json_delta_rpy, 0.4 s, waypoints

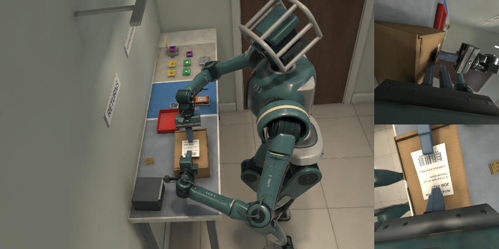R 415 13 87, -2 35 -94, 100 4 0, 0. L 415 108 94, -4 -97 -22, 0 -22 98, 14. Base. Camera 228 1121 1285, 12 -70 -70, -99 -4 -13

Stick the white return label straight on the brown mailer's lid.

{"right": {"position": {"x": 0.5, "y": 0.6, "z": -5.1}, "rotation": {"roll": -0.2, "pitch": 0.5, "yaw": -0.1}}, "left": {"position": {"x": 2.1, "y": 26.9, "z": 8.4}, "rotation": {"roll": -0.3, "pitch": 0.2, "yaw": -0.1}, "grip": 0.12}, "base": {"forward": 0.0, "left": -0.1, "turn_left": 0.0}}
